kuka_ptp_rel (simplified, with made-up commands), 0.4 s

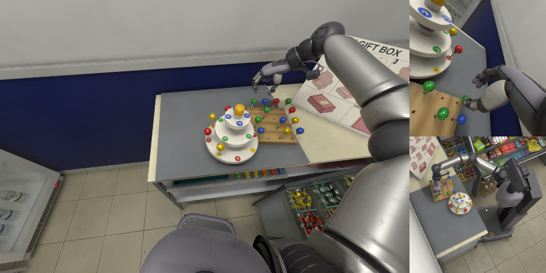R joints 110 38 77 61 -44 -78 -56, 577 -131 168, -4 1 -100, 22 98 0, 34, tips 12 16 105, 20 63 105, 5 62 106, -8 34 55. Torso joints 710. Base. Head 9 56. Camera 121 9 511, 55 9 -83, 16 -99 0

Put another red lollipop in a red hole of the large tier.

PTP_REL {A1 -2.21, A2 2.72, A3 -4.28, A4 -4.15, A5 -2.08, A6 8.39, A7 4.18}
